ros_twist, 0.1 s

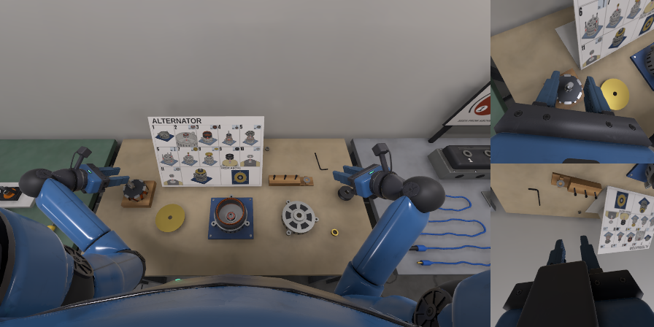R 456 -263 266, 60 38 -70, -53 85 0, 30. L 444 470 172, 55 -38 -74, -57 -82 0, 44. Base. Camera 99 5 848, 53 4 -84, 8 -100 0

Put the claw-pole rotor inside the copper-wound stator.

right_twist: {linear: {x: 0.000, y: 0.000, z: 0.000}, angular: {x: 0.00, y: 0.00, z: 0.00}}
right_gripper: {position: 0.030}
left_twist: {linear: {x: 0.001, y: 0.001, z: -0.096}, angular: {x: 0.00, y: 0.00, z: 0.00}}
left_gripper: {position: 0.044}
cmd_vel: {linear: {x: 0.000, y: 0.000}, angular: {z: 0.00}}
